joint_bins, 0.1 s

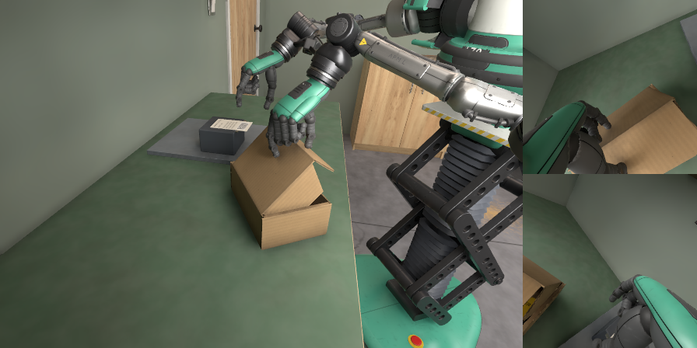R joints 62 62 -61 115 42 -62 52, 546 -213 190, 17 3 -98, 98 7 17, 41, tips 15 8 125, 15 85 126, 6 44 75, -10 40 66, -21 39 59. L joints 69 22 -67 96 39 -93 65, 525 12 166, -12 -1 -99, -99 -6 12, 37, tips 15 -11 125, 15 -83 126, 6 -44 75, -10 -40 66, -21 -39 60. Torso joints 292. Base. Camera 747 515 425, -26 -82 -51, -96 29 2

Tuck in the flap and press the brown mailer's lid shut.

128 128 128 128 128 128 128 109 128 128 128 128 128 128 128 128 128 128 128 128 128 128 128 126 130 126 133 122 130 132 60 128 123 128 128 133 128 128 128 128 128 128 128 128 128 128 128 128 128 128
